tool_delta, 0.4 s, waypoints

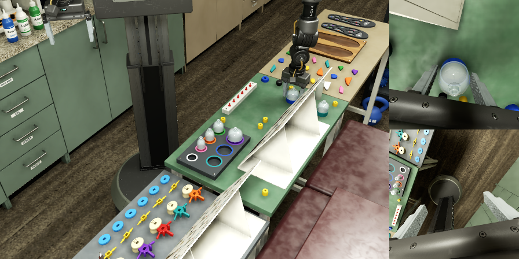R -399 634 1220, 0 100 0, -99 0 -12, 110. L 402 1098 1540, -1 100 1, -82 -1 57, 63. Base. Camera 1125, -2 64 77, 100 2 0

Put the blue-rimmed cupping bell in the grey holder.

R500500500 L500500500501500501479 B500500500
